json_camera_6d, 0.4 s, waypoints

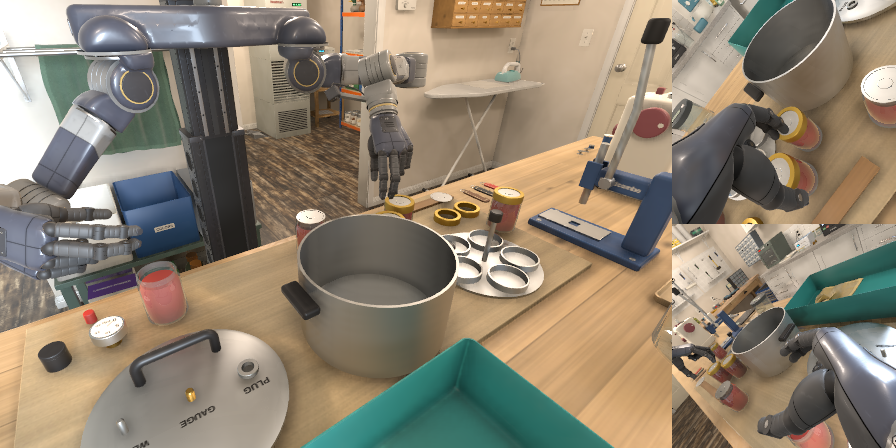R -299 2 482, 62 -6 78, 75 33 -57, 80, tips 15 -1 124, 24 94 126, 6 94 125, -10 40 66, -21 39 59. L 94 -86 755, 0 86 51, -20 -50 84, 73, tips 15 -3 125, 24 -91 126, 7 -92 126, -10 -40 66, -22 -39 59. Base. Camera 450, 0 -86 -50
{"right": {"position": [-0.299, 0.002, 0.482], "rotation": [0.223, -0.943, -0.248, 0.752, 0.329, -0.572], "gripper": 0.080, "thumb": [0.015, -0.001, 0.124], "index": [0.024, 0.094, 0.126], "middle": [0.006, 0.094, 0.125], "ring": [-0.010, 0.040, 0.066], "little": [-0.021, 0.039, 0.059]}, "left": {"position": [0.094, -0.086, 0.755], "rotation": [-0.980, 0.098, -0.171, -0.197, -0.498, 0.844], "gripper": 0.073, "thumb": [0.015, -0.003, 0.125], "index": [0.024, -0.091, 0.126], "middle": [0.007, -0.092, 0.126], "ring": [-0.010, -0.040, 0.066], "little": [-0.022, -0.039, 0.059]}, "base": [0.000, 0.000, 0.000]}

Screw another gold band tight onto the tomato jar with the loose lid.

{"right": {"position": [-0.299, 0.002, 0.482], "rotation": [0.224, -0.942, -0.248, 0.752, 0.329, -0.572], "gripper": 0.080, "thumb": [0.015, -0.001, 0.124], "index": [0.024, 0.094, 0.126], "middle": [0.006, 0.094, 0.125], "ring": [-0.010, 0.040, 0.066], "little": [-0.021, 0.039, 0.059]}, "left": {"position": [0.190, -0.098, 0.797], "rotation": [-0.963, 0.139, -0.232, -0.271, -0.494, 0.826], "gripper": 0.073, "thumb": [0.015, -0.003, 0.125], "index": [0.024, -0.091, 0.126], "middle": [0.007, -0.092, 0.126], "ring": [-0.010, -0.040, 0.066], "little": [-0.022, -0.039, 0.060]}, "base": [0.000, 0.000, 0.000]}
